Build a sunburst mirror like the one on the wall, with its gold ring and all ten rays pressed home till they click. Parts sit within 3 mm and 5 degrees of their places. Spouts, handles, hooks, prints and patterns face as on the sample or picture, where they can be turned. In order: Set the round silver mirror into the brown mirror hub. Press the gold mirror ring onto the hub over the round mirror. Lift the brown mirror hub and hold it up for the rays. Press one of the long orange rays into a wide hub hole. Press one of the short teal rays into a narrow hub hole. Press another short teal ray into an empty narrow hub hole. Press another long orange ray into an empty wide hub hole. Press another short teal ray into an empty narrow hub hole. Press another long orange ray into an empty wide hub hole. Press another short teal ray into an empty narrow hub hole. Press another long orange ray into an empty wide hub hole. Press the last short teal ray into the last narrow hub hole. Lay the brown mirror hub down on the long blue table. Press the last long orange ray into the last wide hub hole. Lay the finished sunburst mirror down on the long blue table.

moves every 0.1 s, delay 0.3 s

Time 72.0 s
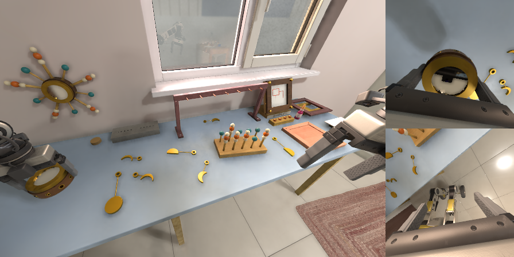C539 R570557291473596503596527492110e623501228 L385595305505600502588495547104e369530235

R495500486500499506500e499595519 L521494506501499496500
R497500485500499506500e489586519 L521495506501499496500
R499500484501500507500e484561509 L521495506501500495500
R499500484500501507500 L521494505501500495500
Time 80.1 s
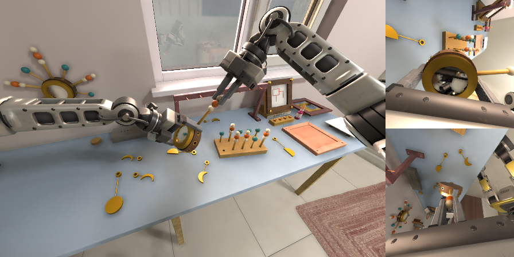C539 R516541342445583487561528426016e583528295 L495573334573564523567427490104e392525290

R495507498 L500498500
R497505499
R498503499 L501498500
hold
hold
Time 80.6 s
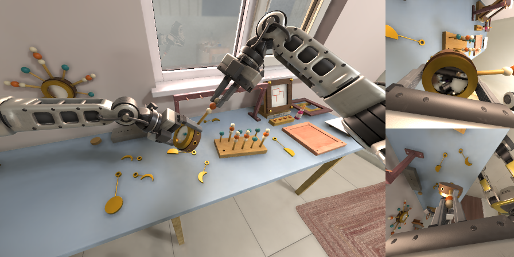C539 R515543341445583487561528426016e583529295 L495573334573564523567427490104e392525290

R497503499 L503495501
R495506498 L505492501500500499500
R492509497 L507488502501500498500
R490512496 L509485503
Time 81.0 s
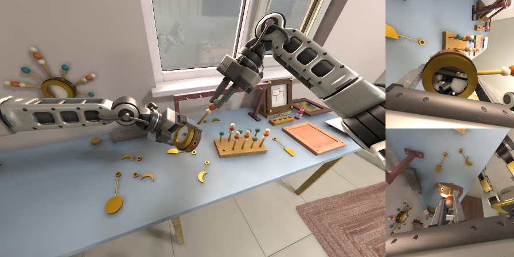C539 R514544341445583487561528426016e583529295 L496573334573564523568427490104e392525290

L510484503
L510484503502500496500
R489512496
hold
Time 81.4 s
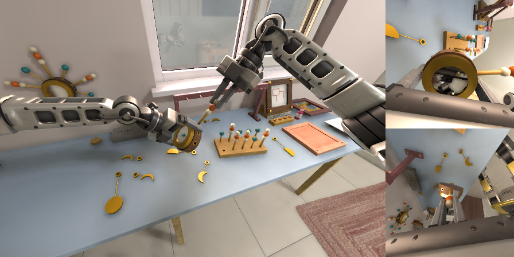C539 R515544341445583487560528425016e583530295 L496573334572565523568428491104e392524290

R490511496 L509486503
R495504498 L504491502502501498500
R500497500 L500497500
R501497500 L498500500501500499500
L498502499
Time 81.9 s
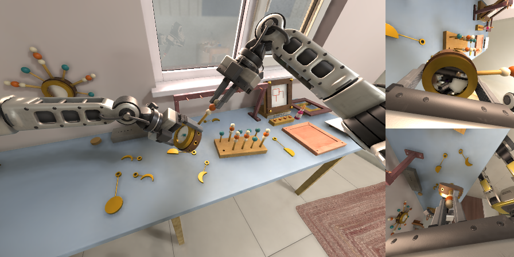C539 R515544341446583487560528425016e583529295 L496573334573565523568427491104e392524290

hold
hold
R502498500500500500520
hold
hold
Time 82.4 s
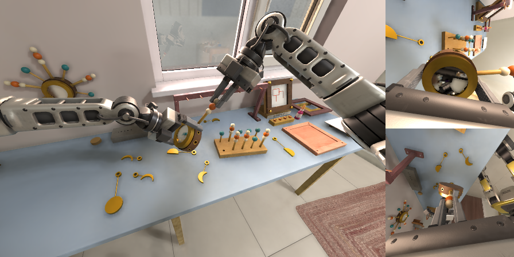C539 R514544341445583487561528426016e583529295 L496572334573564524567426490104e392525290

hold
R501498500
R509489503
R518482508501499499500
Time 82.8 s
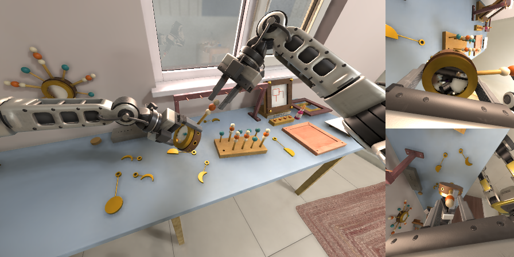C539 R515543341445583487560528426036e583529295 L495573334573564523567427490104e392525290

R521497514503497494500
R518521518506495488500 L500499500499499500500
R514538520507495485500 L500499500494495498500
R511544520507494484500 L500499500487489496500
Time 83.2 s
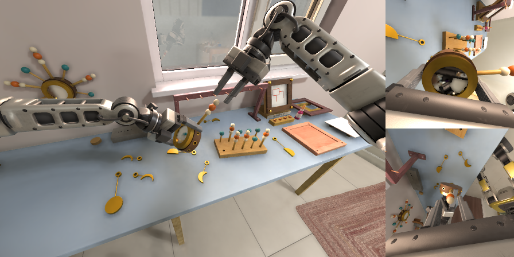C539 R520539344447584487562528427036e583526295 L495573334573564523567427490104e392525290

R509546520507494484500 L500499500479481493500
R509546520508494485500 L499499500474477491500
R510546520508494485500 L500498499476479492500
R510546520508494485500 L500498500483485495500
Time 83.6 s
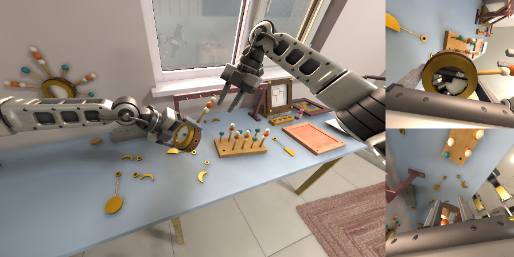C539 R526555352467594492573520435036e579526297 L495573334573564523564424508104e392525290

R509545520508494484500 L500499500491492497500
R509544519507494485500
R507544515506495488500
R505542510504497492500
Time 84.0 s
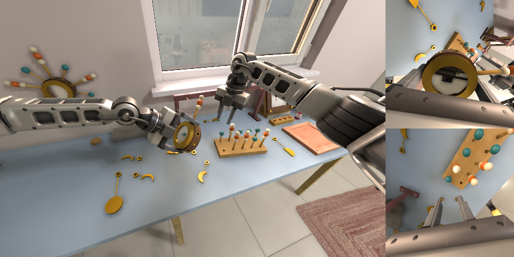C539 R530575361489599501582510444036e573530299 L495573334573564523549427547104e392524290

R502534505502499496500
R500524502
R500513500501500500500
hold
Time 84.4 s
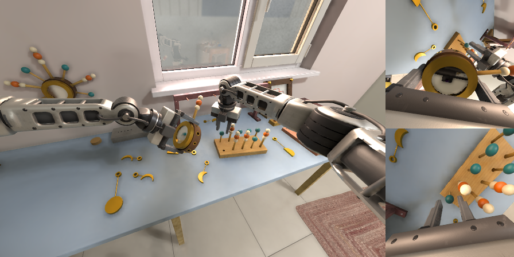C539 R532593367505600508586500449036e566536300 L495573334573564523548427549104e392525290

hold
hold
hold
hold
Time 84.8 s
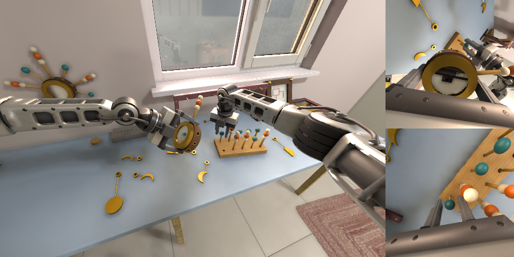C539 R532598367505599509586500450036e565539299 L495573334573564523548427549104e392525290

hold
R500499500
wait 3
R500500499500500500464
hold
hold
R500500500
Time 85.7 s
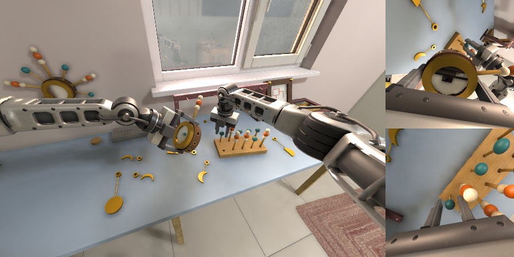C539 R532598367505599509586500450033e566539299 L495573334573564523548427549104e392525290

R500493500
R500480500
R499465498499500502500
R498454494498500505500
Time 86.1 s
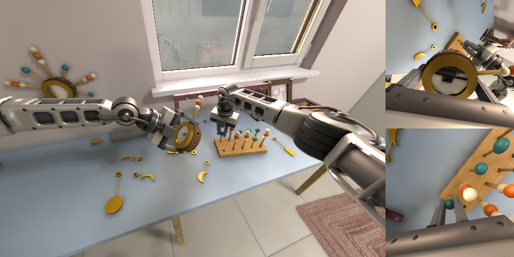C539 R532598367505599509586500449020e566539299 L495573334573564523548427548104e392525290

R495451489497500509500
R493456483495500514500
R491461479494500518500
R491462478494500519500
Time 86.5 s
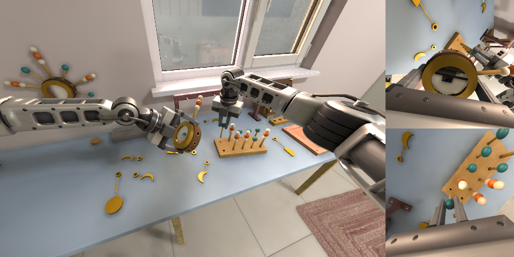C539 R532582365500600507586504449020e568533300 L495573334573564523548427548104e392525290

R490463477494500519500
R490464477494500518500
R490466478493500518500
R489466478493500519500
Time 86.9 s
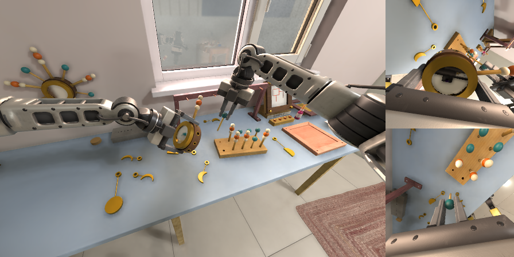C539 R528565356475597500583521448020e578529297 L495573334573564523548427549104e392525290

R487470479495500516500
R483477483496500511500
R484486489497500506500
R491494495
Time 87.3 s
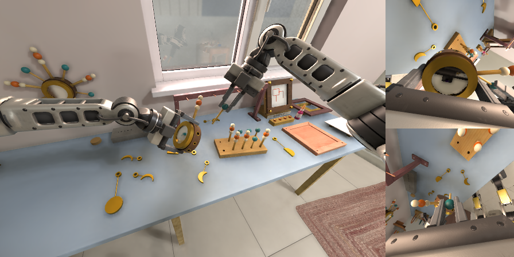C539 R524550347450586491575538445020e585529294 L495573334573564523548427549104e392525290

hold
hold
hold
hold
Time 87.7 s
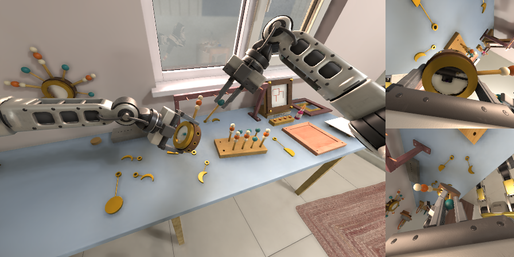C539 R519545343443582488572542444020e586530294 L495573334573564523548427548104e392525290

hold
R500501500
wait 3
R494498497
R488497495
R487499495
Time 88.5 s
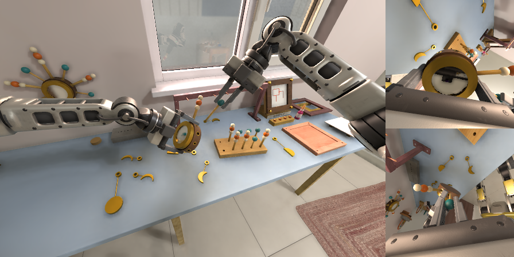C539 R519545343443582488572542444020e586530294 L495573334573564523548427548104e392525290

R490504497
R493508498
R493510497
R492511497
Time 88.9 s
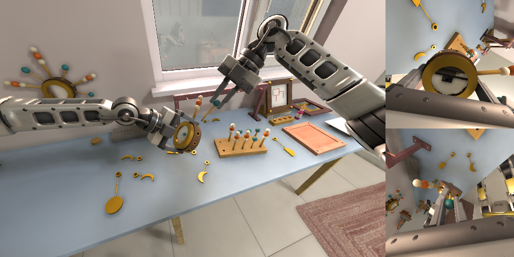C539 R514545341444582488572542444020e585530295 L495573334573564523548427548104e392525290

R492510497
R495506498
hold
hold
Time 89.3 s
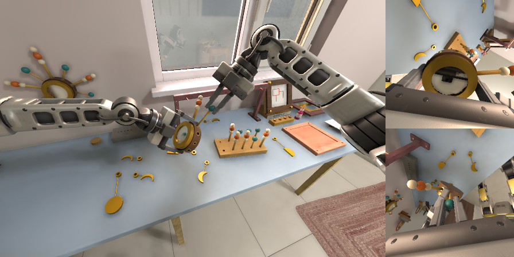C539 R511549340443582488572542444020e584532295 L495573334573564523548427549104e392525290

R500500500
R499501500
R497504499
R494507498 L500498500
R492509497 L502495501
R492510497 L505492501500500499500
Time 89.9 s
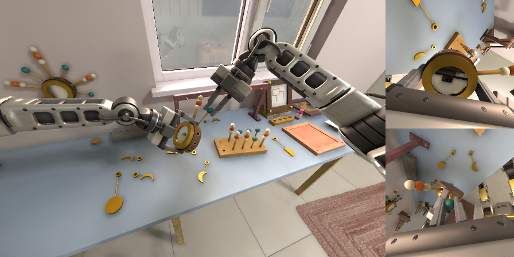C539 R510550340443582488572542444020e584533295 L495573334573564523548427548104e392525290

R492510496 L508489502501500498500
R490512495 L511485503502500497500
R489512495 L510484503
hold
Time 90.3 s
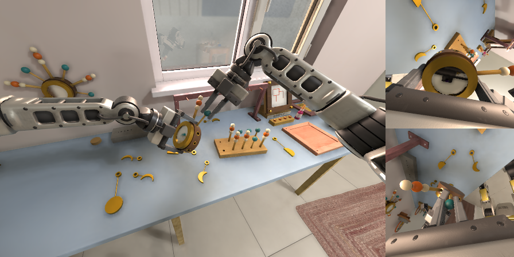C539 R508553339444582489572542444020e583535295 L495573334573565523549428550104e392524290

hold
hold
R496503497 L505491502e502495501
R501496499 L501497500502501498500e499497499
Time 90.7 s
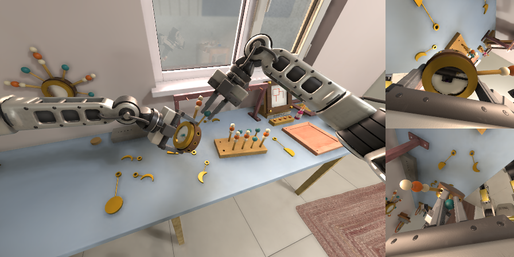C539 R508553340444582490571542444020e584535295 L495573334572565522549429550104e392524290

R502496499 L499499500
L498502499
hold
hold
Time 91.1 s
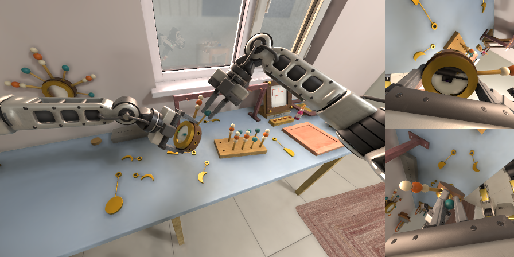C539 R508552340443582489572542444020e584534295 L496572334573564523548427549104e392524290

R502498500500499500516
L498501500
hold
hold
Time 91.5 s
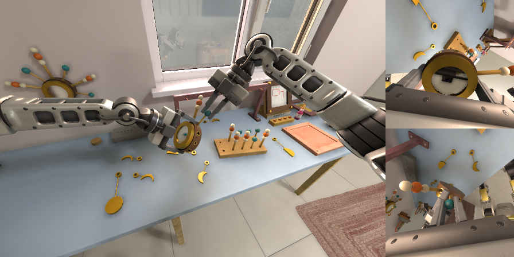C539 R508553339443582489572542444023e584535295 L496573334574564523548427549104e392524290

R501498500
R509488503
R520480507500501499500
R532489514501502496500
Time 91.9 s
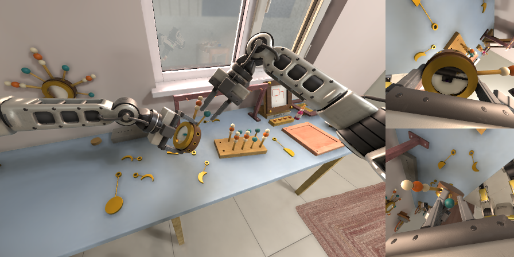C539 R509552339443582489572542445036e584534295 L495573334573564523548427549104e392524290

R539505519502503492500 L500499499499499500500
R542518522502504489500 L500499500494494498500
R542525522502504488500 L500499500487488496500
R541529523502505488500 L500499500479481493500
